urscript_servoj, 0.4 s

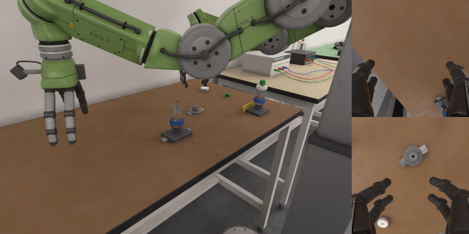R joints -8 -15 59 60 132 132 82, 482 -140 115, 0 0 -100, 54 84 0, 70, tips 18 -43 146, 18 43 146, -18 43 146, -18 -43 146. L joints 43 -26 71 67 121 146 -136, 351 448 168, 0 0 -100, 83 -56 1, 126, tips 18 74 147, 18 -74 147, -18 -74 147, -18 74 147. Torso joints 817. Base. Camera -160 609 412, 64 -63 -43, -70 -72 1
servoj([-0.1369, -0.2572, 1.0330, 1.0470, 2.3055, 2.3018, 1.4393]) # right
rq_move(114) # right
set_thumb([0.018, -0.043, 0.146]) # right
set_index([0.018, 0.043, 0.146]) # right
set_middle([-0.018, 0.043, 0.146]) # right
set_ring([-0.018, -0.043, 0.146]) # right
servoj([0.7505, -0.4521, 1.2409, 1.1678, 2.1205, 2.5541, -2.3704]) # left
rq_move(0) # left
set_thumb([0.018, 0.074, 0.147]) # left
set_index([0.018, -0.074, 0.147]) # left
set_middle([-0.018, -0.074, 0.147]) # left
set_ring([-0.018, 0.074, 0.147]) # left
set_torso([0.817])
set_base([0.000, 0.000, 0.0000])

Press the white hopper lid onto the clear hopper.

servoj([0.0741, -0.0476, 0.8838, 0.8872, 2.3996, 2.1370, 1.3208]) # right
servoj([0.7501, -0.4527, 1.2409, 1.1688, 2.1200, 2.5538, -2.3698]) # left
